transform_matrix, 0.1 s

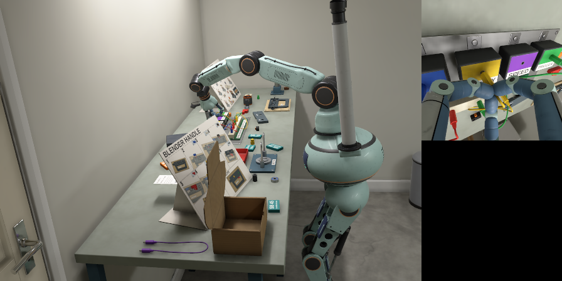R 566 -368 937, -23 -44 -87, -40 -77 49, 1, tips 0 -6 129, 9 5 132, -9 5 132. Base. Camera 72 1833 1629, 22 -91 -34, -97 -21 -9
matrix: 0.887 -0.401 -0.227 0.566 -0.461 -0.773 -0.436 -0.368 -0.001 0.491 -0.871 0.937; gripper: 0.001; thumb: 0.000 -0.006 0.129; index: 0.009 0.005 0.132; middle: -0.009 0.005 0.132
base: 0.000 0.000 0.000

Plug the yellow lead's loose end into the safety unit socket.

matrix: 0.888 -0.400 -0.229 0.566 -0.461 -0.775 -0.433 -0.367 -0.004 0.490 -0.872 0.929; gripper: 0.000; thumb: 0.000 0.002 0.124; index: -0.006 -0.003 0.119; middle: 0.006 -0.004 0.120
